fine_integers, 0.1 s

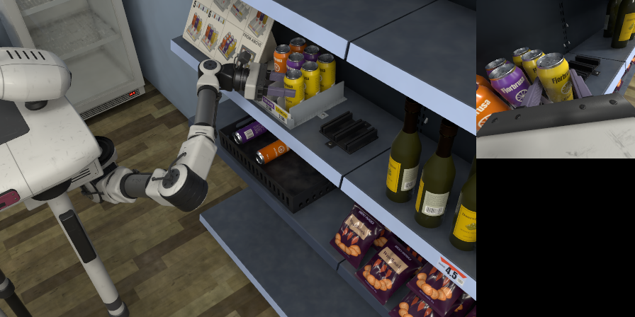R 769 -200 459, 73 -66 -17, -67 -74 0, 52. Base. Camera 90 -1113 1259, 35 65 -68, 83 -55 -11
76879,-20037,45889,19639,-7616,16506,5200,0,0,0

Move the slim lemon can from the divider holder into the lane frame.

76628,-19888,46093,19616,-7618,16536,4217,-1,-1,2
